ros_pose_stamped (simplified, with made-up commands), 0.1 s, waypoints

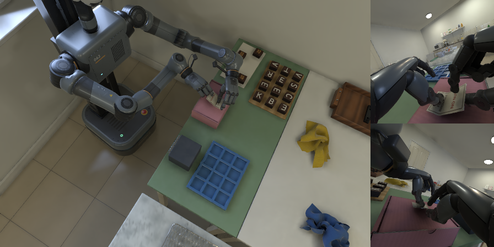R 576 190 101, 66 9 -75, 72 -34 60, 1, tips 18 34 123, 25 58 124, 6 45 67, -13 42 60. L 658 184 101, 12 -60 -79, -64 56 -53, 33, tips 22 -11 123, 26 -77 125, 6 -44 75, -13 -41 67. Base. Camera 847 -447 1197, -22 36 -91, 79 61 5
right_pose: {position: {x: 0.5759, y: 0.1896, z: 0.1015}, orientation: {x: 0.757, y: 0.548, z: 0.314, w: 0.168}}
right_gripper: {position: 0.0008}
right_thumb: {thumb_x: 0.0178, thumb_y: 0.0341, thumb_z: 0.1226}
right_index: {index_x: 0.0245, index_y: 0.0584, index_z: 0.1242}
right_middle: {middle_x: 0.0056, middle_y: 0.0445, middle_z: 0.0675}
right_ring: {ring_x: -0.0134, ring_y: 0.0420, ring_z: 0.0598}
left_pose: {position: {x: 0.6582, y: 0.1845, z: 0.1010}, orientation: {x: 0.341, y: -0.882, z: 0.321, w: 0.055}}
left_gripper: {position: 0.0329}
left_thumb: {thumb_x: 0.0219, thumb_y: -0.0107, thumb_z: 0.1233}
left_index: {index_x: 0.0263, index_y: -0.0768, index_z: 0.1247}
left_middle: {middle_x: 0.0056, middle_y: -0.0435, middle_z: 0.0751}
left_ring: {ring_x: -0.0131, ring_y: -0.0407, ring_z: 0.0667}
base: {forward: 0.0000, left: 0.0000, turn_left: 0.000}

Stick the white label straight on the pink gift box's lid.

right_pose: {position: {x: 0.5731, y: 0.1914, z: 0.1035}, orientation: {x: 0.756, y: 0.549, z: 0.315, w: 0.167}}
right_gripper: {position: 0.0000}
right_thumb: {thumb_x: 0.0175, thumb_y: 0.0347, thumb_z: 0.1218}
right_index: {index_x: 0.0242, index_y: 0.0585, index_z: 0.1242}
right_middle: {middle_x: 0.0056, middle_y: 0.0445, middle_z: 0.0676}
right_ring: {ring_x: -0.0136, ring_y: 0.0419, ring_z: 0.0589}
left_pose: {position: {x: 0.6602, y: 0.1855, z: 0.0913}, orientation: {x: 0.339, y: -0.883, z: 0.320, w: 0.052}}
left_gripper: {position: 0.0383}
left_thumb: {thumb_x: 0.0086, thumb_y: -0.0058, thumb_z: 0.1234}
left_index: {index_x: 0.0261, index_y: -0.0768, index_z: 0.1245}
left_middle: {middle_x: 0.0056, middle_y: -0.0437, middle_z: 0.0739}
left_ring: {ring_x: -0.0132, ring_y: -0.0407, ring_z: 0.0662}
